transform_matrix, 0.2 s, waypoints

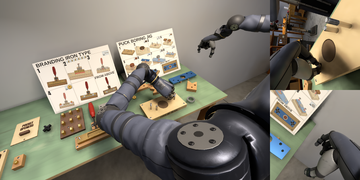R 536 -400 1033, 0 0 -100, 100 5 0, 47, tips 15 5 124, 15 89 126, 6 44 74, -10 40 66, -22 39 60. L 430 -37 918, 1 -56 -83, 100 6 -3, 0, tips 14 -35 125, 16 -53 126, 6 -44 65, -10 -41 57, -21 -40 52. Base. Camera 45 340 1454, 68 -30 -67, -48 -88 -9
right matrix: -0.045 0.999 -0.002 0.536 0.999 0.045 0.000 -0.400 0.000 -0.002 -1.000 1.033; gripper: 0.047; thumb: 0.015 0.005 0.124; index: 0.015 0.089 0.126; middle: 0.006 0.044 0.074; ring: -0.010 0.040 0.066; little: -0.022 0.039 0.060
left matrix: -0.068 0.998 0.009 0.430 0.828 0.061 -0.557 -0.037 -0.556 -0.031 -0.831 0.918; gripper: 0.000; thumb: 0.014 -0.035 0.125; index: 0.016 -0.053 0.126; middle: 0.006 -0.044 0.065; ring: -0.010 -0.041 0.057; little: -0.021 -0.040 0.052
base: 0.000 0.000 0.000

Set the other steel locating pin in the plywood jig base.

right matrix: -0.045 0.999 -0.002 0.537 0.999 0.045 0.000 -0.400 0.000 -0.002 -1.000 1.033; gripper: 0.046; thumb: 0.014 0.005 0.125; ring: -0.010 0.040 0.065; little: -0.021 0.039 0.060
left matrix: -0.159 0.985 0.070 0.433 0.816 0.171 -0.553 -0.033 -0.556 -0.031 -0.830 0.918; thumb: 0.016 -0.045 0.122; index: 0.017 -0.046 0.123; middle: 0.006 -0.045 0.063; ring: -0.010 -0.042 0.056; little: -0.021 -0.041 0.051
base: 0.001 0.000 0.000
